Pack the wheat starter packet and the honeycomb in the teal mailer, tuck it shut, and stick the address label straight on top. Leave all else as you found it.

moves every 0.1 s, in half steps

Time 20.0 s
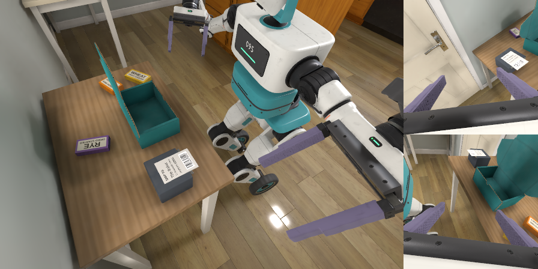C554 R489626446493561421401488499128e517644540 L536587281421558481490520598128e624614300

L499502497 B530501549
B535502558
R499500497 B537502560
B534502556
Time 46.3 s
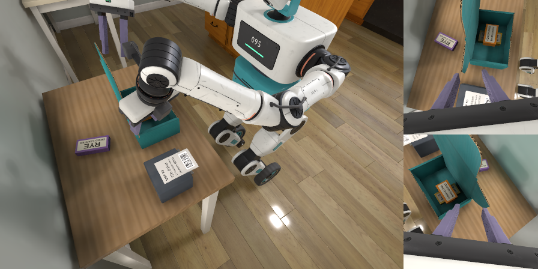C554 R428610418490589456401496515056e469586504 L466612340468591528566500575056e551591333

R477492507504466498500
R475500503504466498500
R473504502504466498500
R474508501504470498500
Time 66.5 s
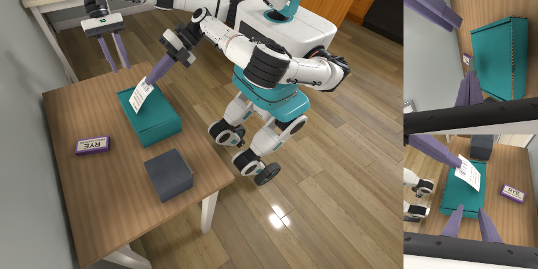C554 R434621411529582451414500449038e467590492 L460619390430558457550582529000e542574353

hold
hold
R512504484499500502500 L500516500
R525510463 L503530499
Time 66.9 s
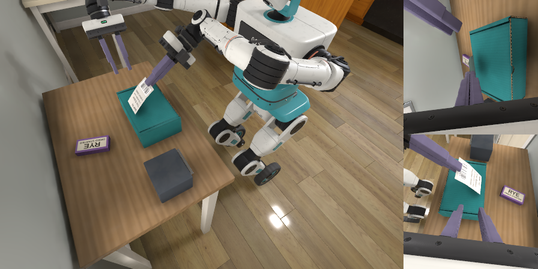C554 R436622409529582450414499449038e467591492 L460621390430558458550582529000e542575353

R534514448499500502500 L510532503
R542518439498498503500 L515530509
R546522436e499504486 L519530511
R541526441499500502500 L515532509
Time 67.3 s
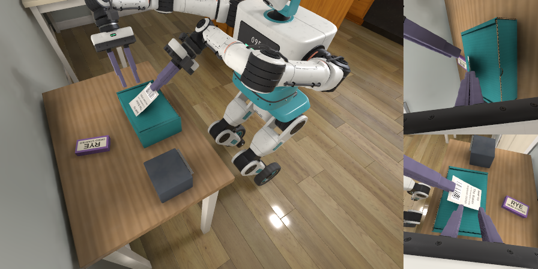C554 R445626395528582450414498448038e467592489 L463628392430557458549582529000e541577353

R533528450 L512532507
R526532457 L510532506
R521534461 L507530504
R521538466 L505528503
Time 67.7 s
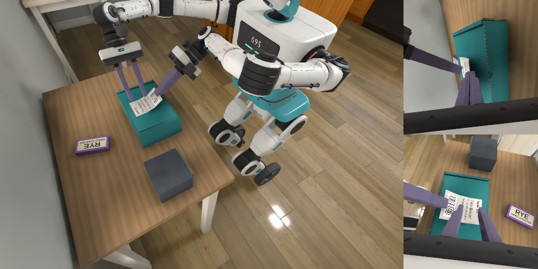C554 R450634386527582450414497449038e466595485 L465635393430557458549582529000e539580353

R516534474 L503518502
R509528485
R504524493
R501520498 L500500500500500500513
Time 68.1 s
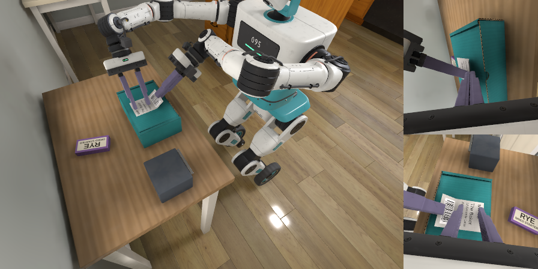C554 R452639383527582449414497449038e466598483 L465637393430558458549582529000e539582354

R499514502
hold
hold
L503498502
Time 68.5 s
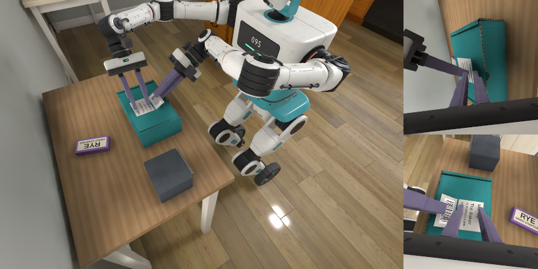C554 R452639383527582449414497449038e466598484 L465636393430557458549582529013e539582354

L514494508
L527490514500500500540
L540480511500500500540
R500508500 L553468502502500501540
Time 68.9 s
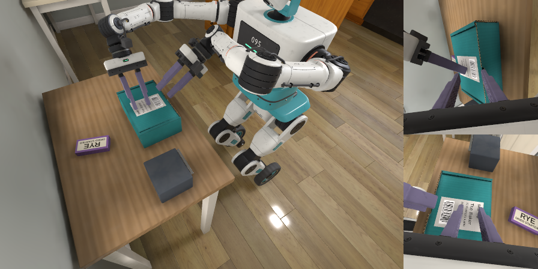C554 R452639383528582449414497449038e466598484 L472633396429557458549582529053e539580354

R503498499 L559456480504498500537
R513488498 L558448463510498499500e547460449
R539488493 L546460460520496498500e554472434
R557496490 L530478467529496499500e552498431
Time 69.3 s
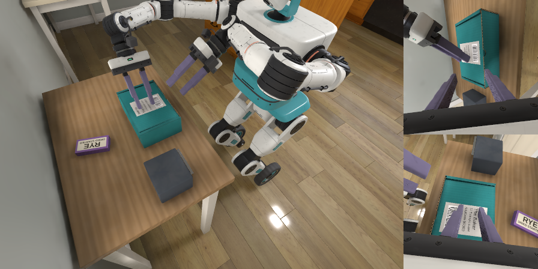C554 R458638382527582450414497449038e466597484 L483624389430562464549578539081e549573343

R541514494 L518490471533496499500e549518431
R515520498 L512494472535496500500
R503514499 L510496476535496500500
R500508500 L510496476535496500500
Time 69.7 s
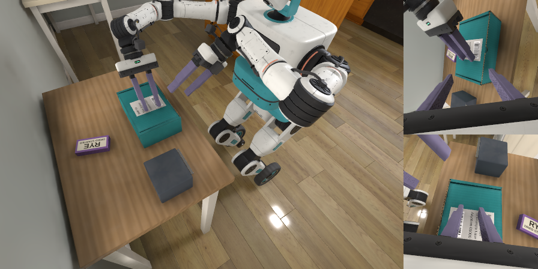C554 R462640382527582449414497449038e466598486 L486622383430569480547565560090e559579329

R498498503 L511496474536496498500
R496488507 L511494474535496500500
R486486519 L512492477535496500500
R481496531 L512492477533496499500
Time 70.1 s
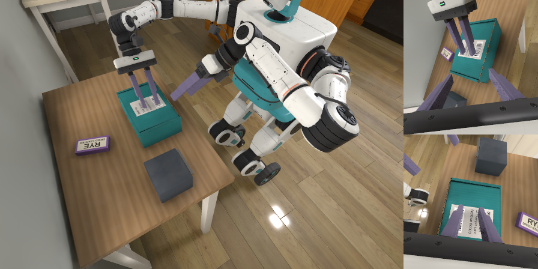C554 R460638385527582450414497449038e466598487 L489621378431572497545546576090e572586318

R485512524 L512494477533498499500
R494522510 L512494477535498500500
R499516502 L512492477535496500500
R499508502 L510492476535496500500
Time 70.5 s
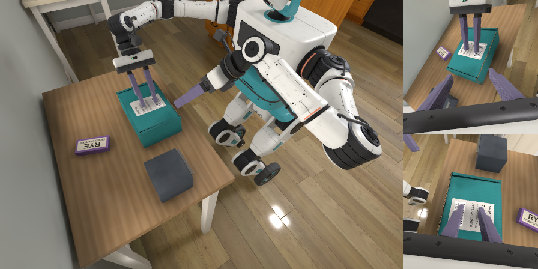C554 R459640387527582449414497449038e466599490 L492619373431571514543524587090e586594311

R498498503 L510492476535496500500
R495488509 L510490476533496499500
R489486519 L508490479528498501500
R482496529 L508492484522498502500
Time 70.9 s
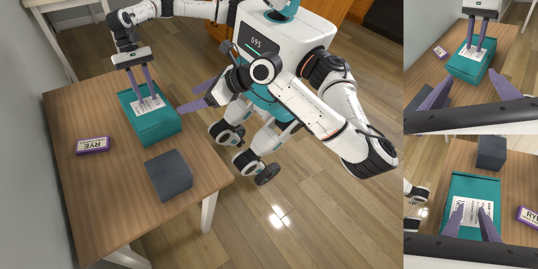C554 R457638390527582450414497449038e466598491 L494617368430565529541504591090e597600309

R485512524 L503496490513498501500
R494520510
R499516502
R499508502
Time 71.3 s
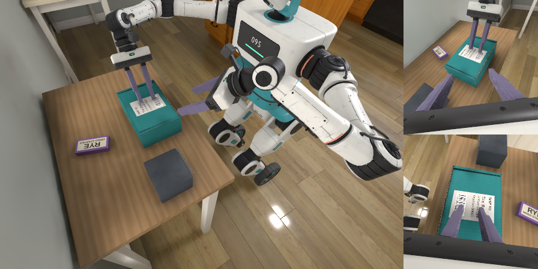C554 R456640392527582449414497449038e466599494 L494617367430564531540500591090e600601308

R498490503
R495470509502500501540
R489448522500500500540e502472508
R483444539500500500540e503470518
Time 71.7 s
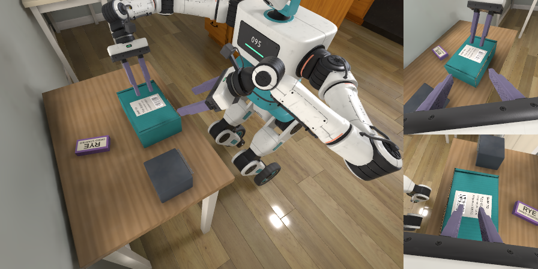C554 R454632396527582449414497449042e466596495 L494617367430564531540500591090e600601308

R475442553500500500540
R473442561500500500538 L500502500
R472442565
R473444563
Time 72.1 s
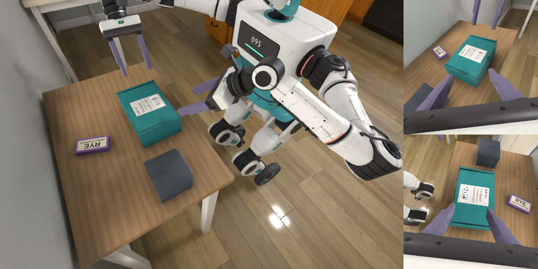C554 R448619409527582449414497449089e468592501 L494617367430564531540500591090e600601308

R478452552
R483464539
R491482523
hold
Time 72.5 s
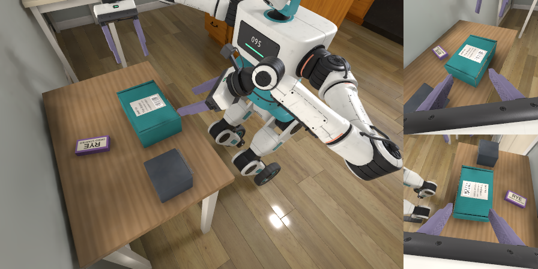C554 R445613416527582449414497449091e469589504 L494617367430564531540500591090e600601308

hold
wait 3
R498500499
hold
hold
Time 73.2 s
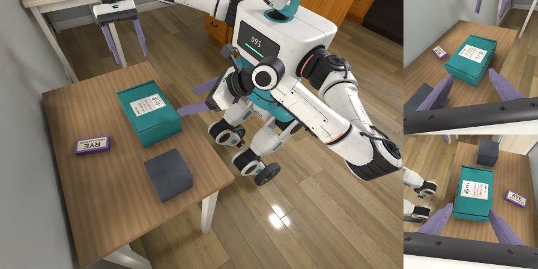C554 R444613416527582450414497449091e469589504 L494617367430564531540500591090e600601308

hold
hold
hold
hold
